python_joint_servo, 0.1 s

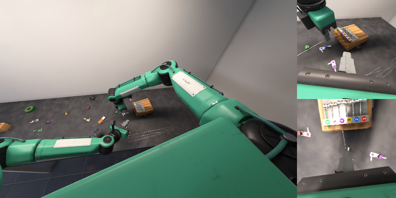R joints 79 7 -114 73 81 -74 -23, 600 -21 63, 2 -21 -98, -100 -8 0, 0. L joints 64 33 -119 120 155 53 98, 460 -6 114, 65 -60 -47, -68 -73 0, 0. Torso joints 805. Base. Head -22 51. Camera 127 -28 749, 57 -24 -78, -38 -93 0
right.servo_j([1.380, 0.117, -1.997, 1.281, 1.408, -1.284, -0.393])
right.gripper.move(0.000)
left.servo_j([1.119, 0.572, -2.080, 2.092, 2.711, 0.931, 1.708])
left.gripper.move(0.000)
torso.move(0.805)
base.move(0.000, 0.000, 0.000)
head.move(-0.386, 0.898)

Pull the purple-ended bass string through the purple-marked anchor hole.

pass
